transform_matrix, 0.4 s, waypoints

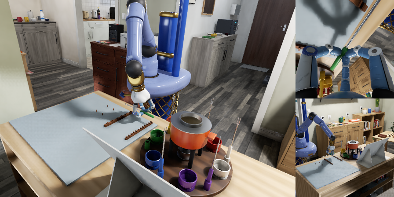R 379 238 52, -28 6 -96, -96 6 29, 6, tips 0 -17 132, 8 6 130, -4 5 131. Base. Camera 1036 734 531, -73 -53 -44, -61 79 6
matrix: -0.072 -0.956 -0.284 0.379 -0.997 0.058 0.058 0.238 -0.039 0.287 -0.957 0.052; gripper: 0.006; thumb: 0.000 -0.017 0.132; index: 0.008 0.006 0.130; middle: -0.004 0.005 0.131
base: 0.000 0.000 0.000

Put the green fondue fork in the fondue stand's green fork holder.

matrix: -0.493 -0.757 -0.429 0.338 -0.867 0.468 0.171 0.239 0.071 0.456 -0.887 0.096; gripper: 0.000; thumb: 0.000 -0.005 0.123; index: -0.004 -0.002 0.120; middle: 0.009 -0.005 0.117
